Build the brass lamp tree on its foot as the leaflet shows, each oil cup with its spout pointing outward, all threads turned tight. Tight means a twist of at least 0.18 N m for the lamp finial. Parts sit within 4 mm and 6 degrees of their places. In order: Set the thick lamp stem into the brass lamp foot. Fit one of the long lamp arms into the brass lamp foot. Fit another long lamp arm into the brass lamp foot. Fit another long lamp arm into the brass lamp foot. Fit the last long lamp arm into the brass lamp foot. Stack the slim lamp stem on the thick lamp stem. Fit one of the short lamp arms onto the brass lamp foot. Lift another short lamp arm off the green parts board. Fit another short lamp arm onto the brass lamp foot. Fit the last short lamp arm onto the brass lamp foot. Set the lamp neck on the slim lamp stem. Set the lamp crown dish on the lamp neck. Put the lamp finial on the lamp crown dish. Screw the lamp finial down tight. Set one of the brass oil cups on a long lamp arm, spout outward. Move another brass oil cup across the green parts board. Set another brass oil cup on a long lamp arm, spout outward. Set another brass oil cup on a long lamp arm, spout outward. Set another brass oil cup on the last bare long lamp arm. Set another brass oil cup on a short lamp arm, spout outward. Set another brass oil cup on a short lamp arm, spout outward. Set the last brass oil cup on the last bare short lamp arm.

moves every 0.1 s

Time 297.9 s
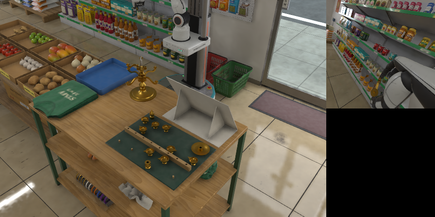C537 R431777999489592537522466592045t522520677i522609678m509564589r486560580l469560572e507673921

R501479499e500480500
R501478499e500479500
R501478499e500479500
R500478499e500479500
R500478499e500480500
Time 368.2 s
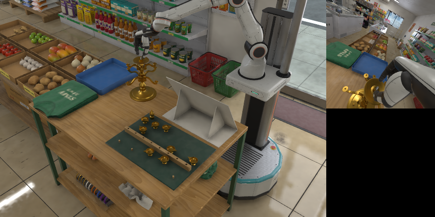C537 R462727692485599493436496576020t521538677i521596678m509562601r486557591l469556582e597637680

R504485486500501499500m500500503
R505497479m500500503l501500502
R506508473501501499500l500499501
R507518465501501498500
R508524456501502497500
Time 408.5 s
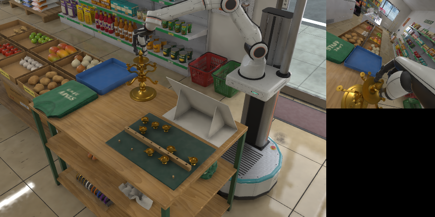C537 R462727692499600500446499584000t503551677i540581678m509563599r486558588l469557579e586644678

Rt510505500i495493498
Rt511505499i494493497
Rt512505498i493494496
Rt513506497i492493496
Rt513507498i491493497
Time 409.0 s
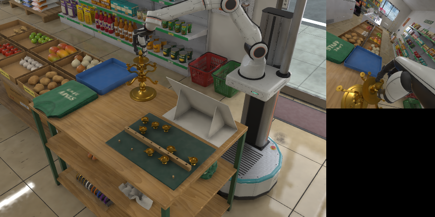C537 R462727693499600500446499584007t509546677i534586678m509563599r486558588l469557579e586644678

Rt513508497i492492497
Rt512510497i493491497
Rt511511497
Rt504499500i497501500
Rt502496500i499504500
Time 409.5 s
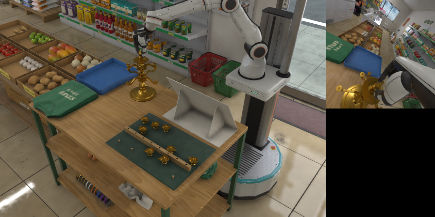C537 R462727693499600500446499584013t521542677i522589678m509563599r486558588l469557579e586644678

Rt500495500i500505500
Rt495497500i505502500
Rt487502500i513498500
Rt482507500i517493500
Rt484510500i515491500
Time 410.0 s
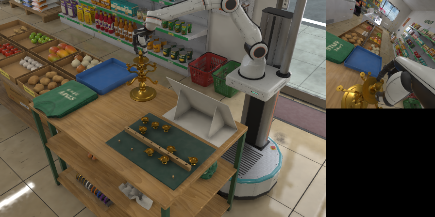C537 R462727692499600500446499584015t509540677i535591679m509563599r486558588l469557579e586644678

Rt493510499i507491499
Rt502511499i498490498
Rt509512499i494488497
Rt510507500i494491498
Rt510506500i495493498
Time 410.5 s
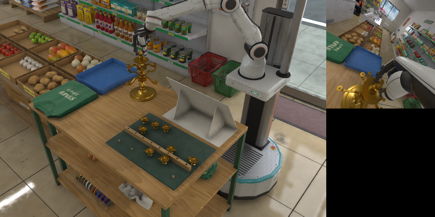C537 R462727693499600500446499584000t503551677i540581678m509563599r486558588l469557579e586644678

Rt510505499i494493497
Rt511505499i493494497
Rt513506498i492494496
Rt513506498i491493497
Rt514508497i492492496
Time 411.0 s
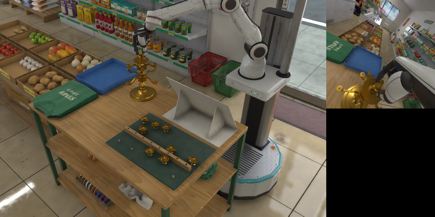C537 R462727693499600500446499584009t511545677i532587678m509563599r486558588l469557579e586644678

Rt513509497i493491497
Rt511511497i495490497
Rt505499500i496501500
Rt503497500i498503500
Rt501495500i499504500
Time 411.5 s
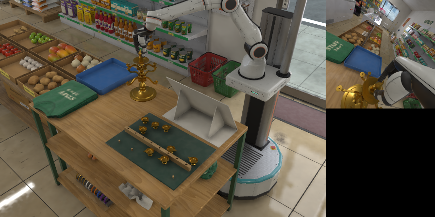C537 R462727693499600500446499584015t521541677i522591679m509563599r486558588l469557579e586644678

Rt497497500i502503500
Rt490500500i510500500
Rt483505500i516495500
Rt482509500i517491500
Rt489510499i510491499
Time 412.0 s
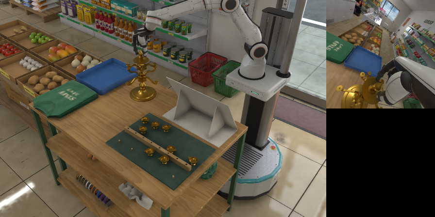C537 R462727692499600500446499584012t505542677i538589679m509563599r486558588l469557579e586644678

Rt499510499i501491498
Rt507511499i495489498
Rt509511499i493489497
Rt510506500i495492498
Ri495493498
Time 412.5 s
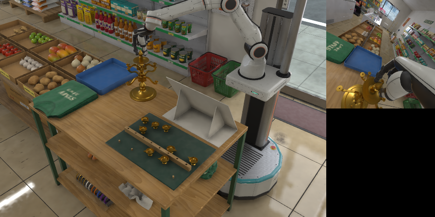C537 R461727692499600500446499584001t503550677i539582678m509563599r486558588l469557579e586644678

Rt511505499i494494497
Rt512505499i492494497
Rt514506498i492493497
Rt514507498i492492497
Rt513509497i492491497
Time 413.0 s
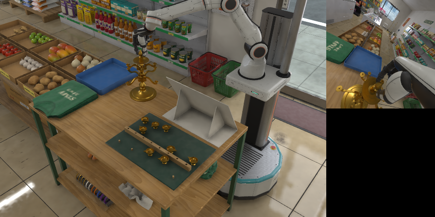C537 R462727693499600500446499584010t512544677i530587679m509563599r486558588l469557579e586644678

Rt512510497i493490497
Rt510511497i496490497
Rt504498499i498502499
Rt502496499i500505499
Rt500496500i501504500
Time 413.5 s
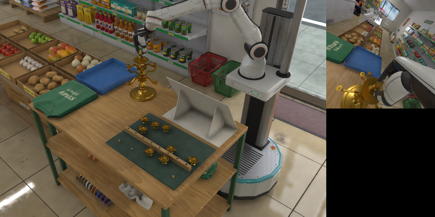C537 R462727693499600500446499584016t521540677i522591678m509563599r486558588l469557579e586644678

Rt493498500i507502500
Rt485503500i513497500
Rt481508500i517492500
Rt486510500i513491500
Rt495510500i505491499
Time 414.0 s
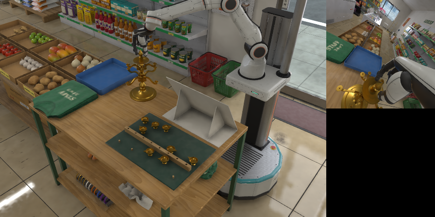C537 R462727692499600500446499584009t502544677i541587679m509563599r486558588l469557579e586644678

Rt504511499i497490498
Rt509511499i494488497
Rt510506500i495491498
Ri495492498
Rt511505499i494493497
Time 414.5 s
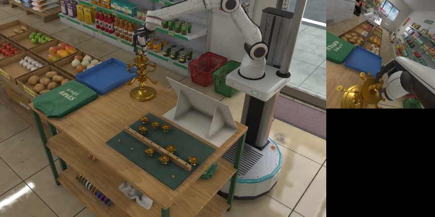C537 R462727693499600500446499584001t504550677i539582679m509563599r486558588l469557579e586644678

Rt512505499i493494497
Rt513505498i492494497
Rt514507498i491493497
Rt514508497i491492496
Rt513510497i493491496
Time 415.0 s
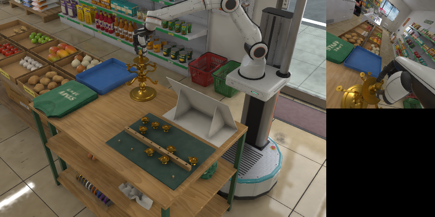C537 R462727693499600500446499584011t514543677i528588679m509563599r486558588l469557579e586644678

Ri495490497
Rt505499500i497501500
Rt502496500i498503500
Rt501495500i500504500
R501499500t496497500i504503500
